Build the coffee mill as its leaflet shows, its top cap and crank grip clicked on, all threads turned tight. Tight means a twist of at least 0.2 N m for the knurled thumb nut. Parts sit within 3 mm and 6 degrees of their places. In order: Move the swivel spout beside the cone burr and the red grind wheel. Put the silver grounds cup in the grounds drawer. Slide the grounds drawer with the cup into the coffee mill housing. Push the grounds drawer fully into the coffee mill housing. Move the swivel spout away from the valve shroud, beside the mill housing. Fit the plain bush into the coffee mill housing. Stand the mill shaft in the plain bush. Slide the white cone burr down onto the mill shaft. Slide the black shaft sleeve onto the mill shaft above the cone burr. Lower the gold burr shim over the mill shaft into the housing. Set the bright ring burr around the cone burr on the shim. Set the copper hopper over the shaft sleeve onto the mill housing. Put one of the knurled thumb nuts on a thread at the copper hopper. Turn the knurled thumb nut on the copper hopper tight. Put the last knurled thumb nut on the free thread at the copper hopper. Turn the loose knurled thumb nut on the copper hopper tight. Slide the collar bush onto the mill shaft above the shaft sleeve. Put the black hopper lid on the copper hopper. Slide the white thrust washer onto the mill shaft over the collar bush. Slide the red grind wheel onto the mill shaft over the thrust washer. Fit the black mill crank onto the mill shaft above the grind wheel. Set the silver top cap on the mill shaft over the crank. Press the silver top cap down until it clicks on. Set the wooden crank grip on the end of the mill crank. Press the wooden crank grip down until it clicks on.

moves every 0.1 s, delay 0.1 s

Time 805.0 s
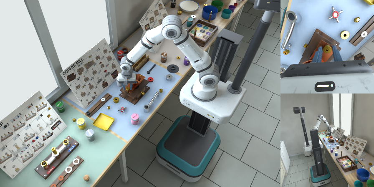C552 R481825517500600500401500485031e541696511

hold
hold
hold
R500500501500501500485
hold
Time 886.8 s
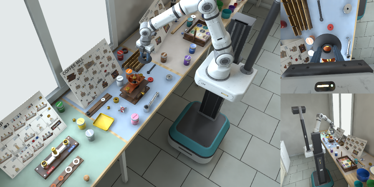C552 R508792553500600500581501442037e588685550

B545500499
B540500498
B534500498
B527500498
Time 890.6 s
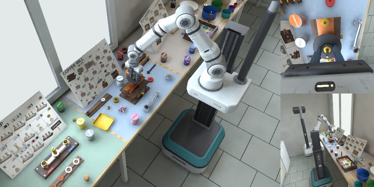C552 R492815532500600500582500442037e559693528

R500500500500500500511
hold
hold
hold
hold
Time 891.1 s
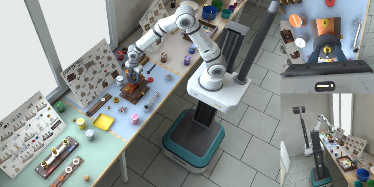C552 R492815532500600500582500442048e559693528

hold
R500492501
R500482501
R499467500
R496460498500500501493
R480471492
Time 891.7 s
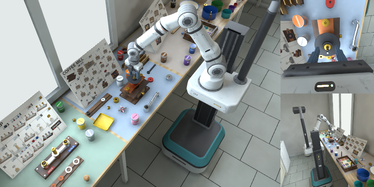C552 R492808532500600500582500442048e563690528

R463491486500501500500
R452511483
R451519483
R453522483
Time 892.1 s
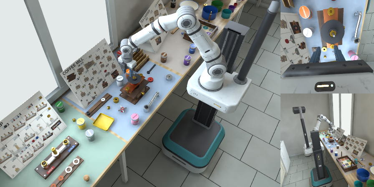C552 R477803526500600500581500442041e553697525

R453522482500501501500
R452523482
R452523482
R454524483
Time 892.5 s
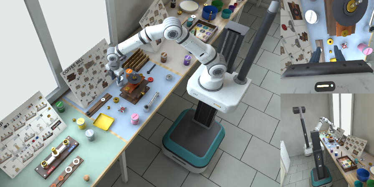C552 R460811520500600501581500441041e541709522

R455526484499501501500
R462533487
R472538490
R485533495
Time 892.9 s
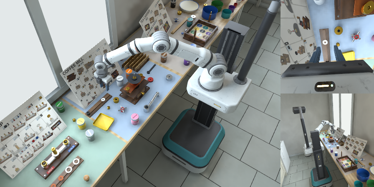C552 R442822513500600500580500440041e528729519

R494523498
R498511500
hold
hold
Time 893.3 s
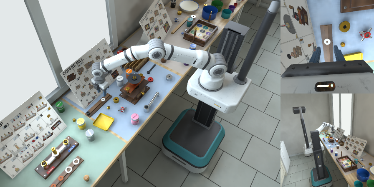C552 R438832511499600500580501440041e524739518

R501500500
R501501500
R501505500
R501512500501500499500
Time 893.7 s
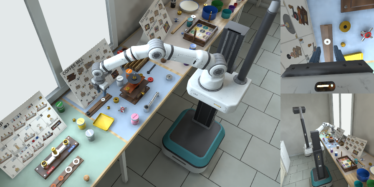C552 R438833511499600500580501440041e524739518

R501522500
R500529500
R500528500
R500522500
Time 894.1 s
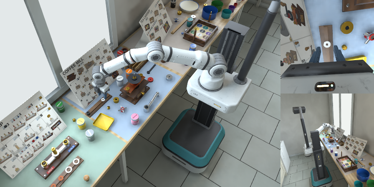C552 R438842511500600501580500440041e521745518

R500516500
R500511500
hold
hold
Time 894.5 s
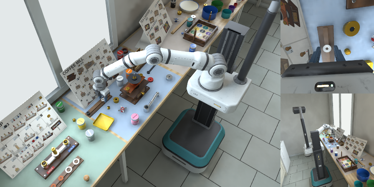C552 R438849511500600501580500440041e520748518

hold
R500500500500500500496
hold
R500500500500500500496
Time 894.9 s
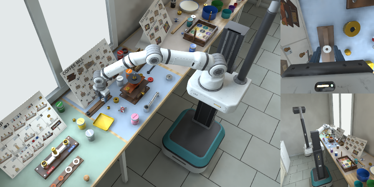C552 R438849511500600501580501440037e520748518

R500499500500500500496
R500499500500500500496
R500500500500500500496
R500500500500500500496
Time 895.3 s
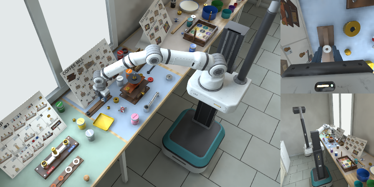C552 R438849511500600501580501440029e520748518

R500500500500500500496
hold
R501500500500500500496
hold
hold
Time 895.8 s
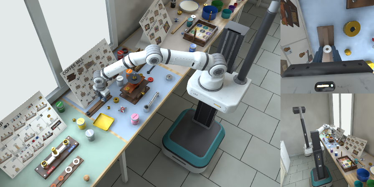C552 R438849511500600501580501440027e520748518

hold
R500494500
R500485500
R500472499
R502462497500499500500
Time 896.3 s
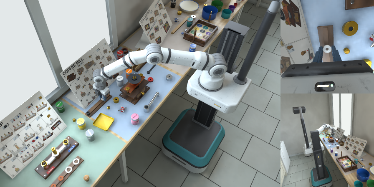C552 R438845511500600501580501440027e521747518

R505455492500496500500
R508454488500493500500
R509456485500492500500
R510461484500492499500
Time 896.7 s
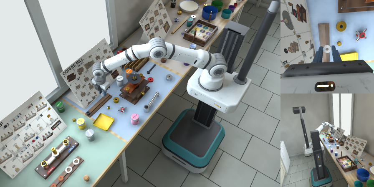C552 R441825507499600501585501447027e527732516

R508471487500493499500
R505482491
R502492497500498500500
hold
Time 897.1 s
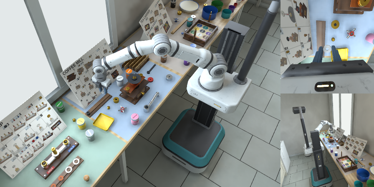C552 R443816503500600501588501453027e530726514

hold
R500500500
hold
B495500500
B486500500
B476500500
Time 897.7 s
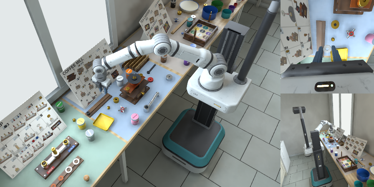C552 R444816504500600501588501453027e531726516

B466500500
B458500500
B451500499
B446500499
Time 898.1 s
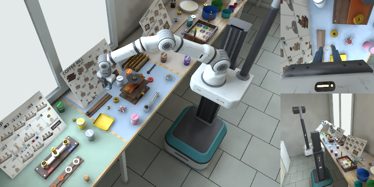C552 R453816516500600501588501453027e541726529

B442500499
B441500499
B442500499
B444500499
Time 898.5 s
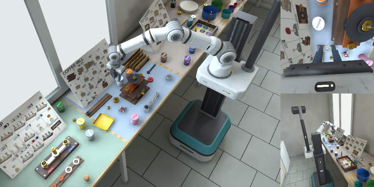C552 R465816533500600501588501453027e551726544

B448500498
B455500498
B463500498
B472500498
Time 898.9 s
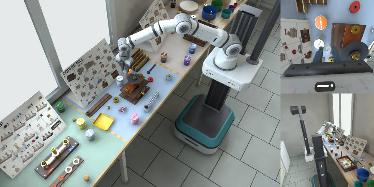C552 R479816552500600501588501453027e566726564

B483500498
B493500498
hold
hold
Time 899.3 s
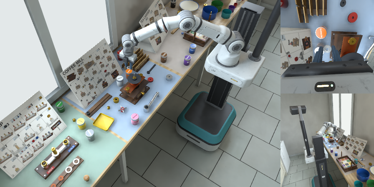C552 R482816556500600501588501453027e568726567

hold
hold
hold
R503495495500499500500 B500500500
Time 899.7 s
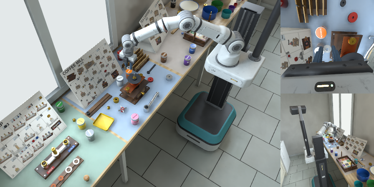C552 R482816556500600501588501453027e568726567

R508488488500498500500
R514477478500496500500
R519469470500494500500
R521466465500493500500
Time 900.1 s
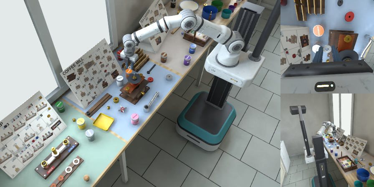C552 R486810550500600501590501457027e573719564

R522470465500493500500
R517484473500494499500
R510498484
R504504493499498500500
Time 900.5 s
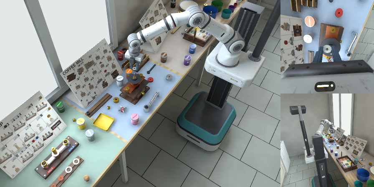C552 R493800539499600501593501464027e579712559

hold
R501499500500500500500
hold
hold
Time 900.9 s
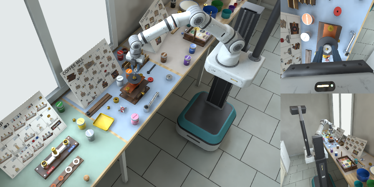C552 R495801537499600500594501466027e579712558

R498500495
R496501489
R494503486
R495505488499500500500
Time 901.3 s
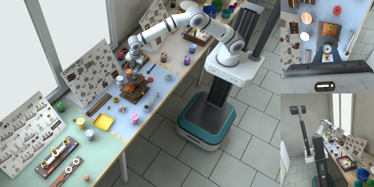C552 R494801535500600501594500465027e579713557

R498506494
R500508499
R500510500
R500512500
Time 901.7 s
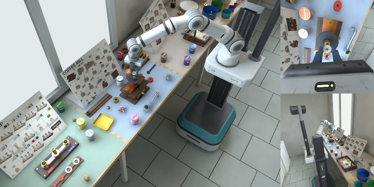C552 R493804532500600500594500465027e577716556

R500512500
R500511501
R500510501
R500509501
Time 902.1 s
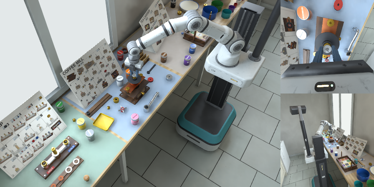C552 R492809532500600500594500465027e576718556

R500509500
R500508500500500500511
hold
hold
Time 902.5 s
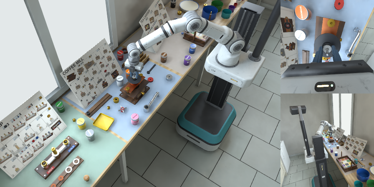C552 R492813532500600500594500465034e575719555

R501500501
hold
hold
hold
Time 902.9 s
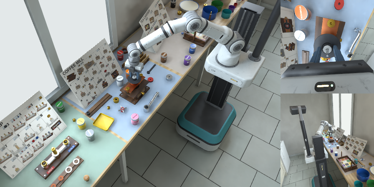C552 R493813532500600500594500465038e575719556

R500491500
R501482500
R505469505
R511466511500500500520
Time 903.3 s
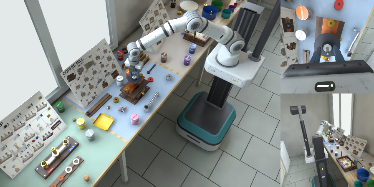C552 R493808532500600500594500465038e577716556

R522485522
R532511530
R536528534
R535531535
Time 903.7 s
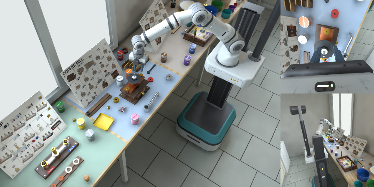C552 R503806542500600500594500465042e584705562

R535532534501501500500
R533533532
R528538527
R521543521
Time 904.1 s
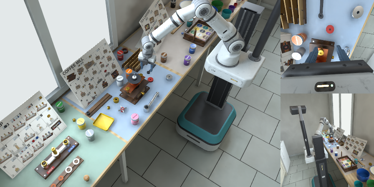C552 R515817554499600500594501465058e587702566

R512538512
R505526505
R501512501
R500504500
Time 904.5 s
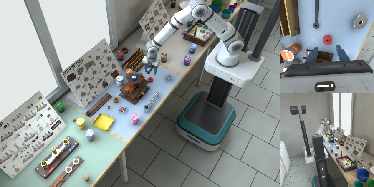C552 R521832560500600500594500465058e583706568

hold
hold
R500506500
R500514501
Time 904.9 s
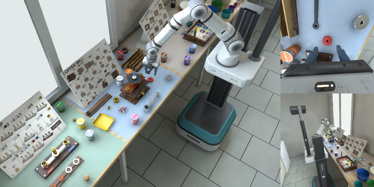C552 R521833560500600500594501465058e583706568

R501525501
R501532501499500500500
R501533500
R500527500
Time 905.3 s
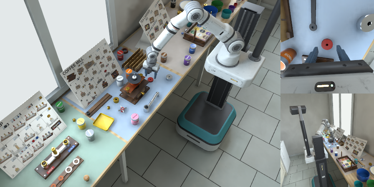C552 R521846560500600500594500465058e577714568

R500519500
R500512500
R500506500
hold
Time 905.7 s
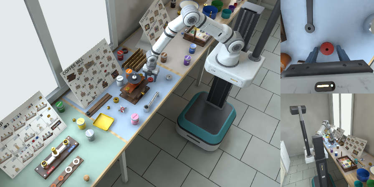C552 R521852560500600500594500465058e574717568

hold
R500499500500500500495
hold
hold
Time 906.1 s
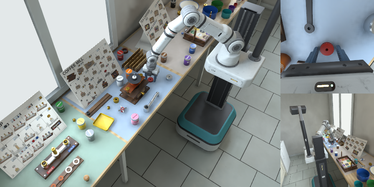C552 R521852560500600500594500465053e574717568

R500500501500500500495
hold
R500500500500500500495
hold
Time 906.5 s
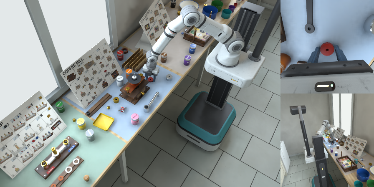C552 R521852560500600500594500465044e574717568

R500499500500500500495
hold
R500500500500500500495
R500500500
R500500500500500500504
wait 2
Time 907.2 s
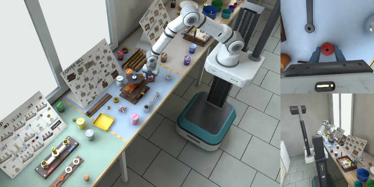C552 R521852560500600500594500465043e574717568

R500493500
R500484500
R500470500
R499459499
R495452496
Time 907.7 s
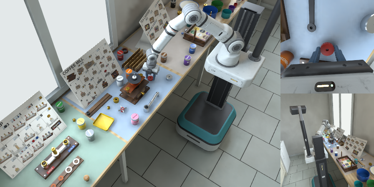C552 R521846560500600500594500465043e577713568

R491451492
R485453487
R480455483
R476459480
